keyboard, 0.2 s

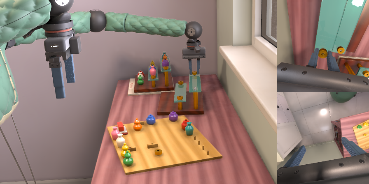R -194 282 945, 0 100 0, 4 0 100, 110. L 239 572 1994, 0 100 0, -99 0 15, 25. Base. Camera 1463, -2 31 95, 100 7 0

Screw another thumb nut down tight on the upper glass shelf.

R> a1 L> f1 e24 x17
